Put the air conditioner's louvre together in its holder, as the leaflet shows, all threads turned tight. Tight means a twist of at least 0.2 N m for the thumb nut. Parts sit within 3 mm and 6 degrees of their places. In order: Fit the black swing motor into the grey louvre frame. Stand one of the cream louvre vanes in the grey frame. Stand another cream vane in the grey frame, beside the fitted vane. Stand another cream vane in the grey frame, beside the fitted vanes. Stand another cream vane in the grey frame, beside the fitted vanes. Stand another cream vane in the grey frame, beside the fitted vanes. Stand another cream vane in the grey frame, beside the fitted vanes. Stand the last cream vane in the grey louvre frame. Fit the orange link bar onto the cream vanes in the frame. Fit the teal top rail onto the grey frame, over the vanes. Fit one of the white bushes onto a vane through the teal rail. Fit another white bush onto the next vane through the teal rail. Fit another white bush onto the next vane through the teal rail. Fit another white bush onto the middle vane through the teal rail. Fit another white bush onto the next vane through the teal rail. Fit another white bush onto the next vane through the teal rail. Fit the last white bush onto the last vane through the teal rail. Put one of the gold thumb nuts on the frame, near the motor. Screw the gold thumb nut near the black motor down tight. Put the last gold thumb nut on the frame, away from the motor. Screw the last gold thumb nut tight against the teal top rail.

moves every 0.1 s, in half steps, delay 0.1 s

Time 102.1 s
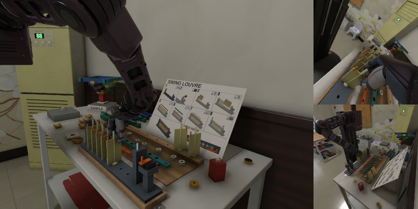C513 R464563392493600506432491573013t513526604i520552605m506552605r492534554l482533548e469479326

R500472502500502500500r500500502l500500501
R508462506498512500500r500500501l500500502
R517456511498528502500
R535464520496556502500
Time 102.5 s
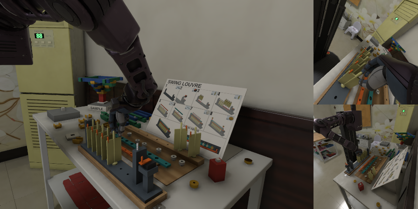C513 R465557392494600506436492576013t513526604i520552605m506552605r492534555l482533550e467477324

R549480525494578502500
R554490529494586502500
R551494527494582502500
R547496527494576502500
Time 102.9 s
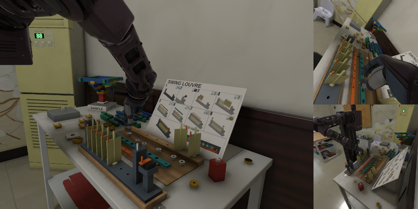C513 R475553397495600505481495598013t513526604i520552605m506552605r492534555l482533550e465474321

R541498524496568502500
R539496524496566502500
R539496522496566502500
R543496525496572500500e517508519
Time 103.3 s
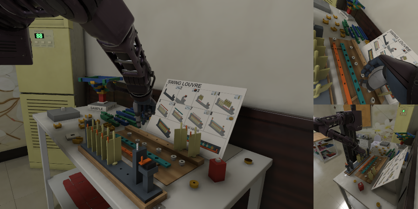C513 R483552401495600503527498596013t513526604i520552605m506552605r492534555l482533550e465475322

R549496527496578500500e526508534
R554494531496588498500e531512544
R560494532496594498500e535522554
R562496534496598498500e540528570
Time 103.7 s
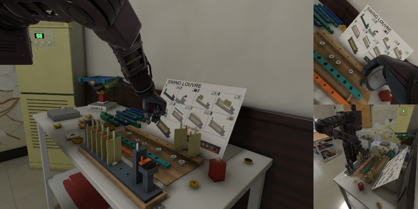C513 R493551406497600502572501569013t513526604i520552605m506552605r492534555l482533550e470476328

R564496534496600500500
R562496534496600500500
R560496532496600500500e536524604
R552500529496590500500e537486614
